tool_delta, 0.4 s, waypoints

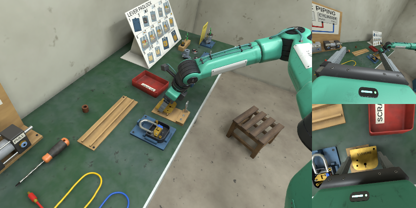R 91 644 668, -30 94 17, 50 0 87, 83. L -84 359 66, -22 7 97, 96 -15 23, 110. Base. Camera 675, 5 70 71, 100 -7 0

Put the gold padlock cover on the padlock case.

R507482466500500500490 L500500500500500500500 B500500500
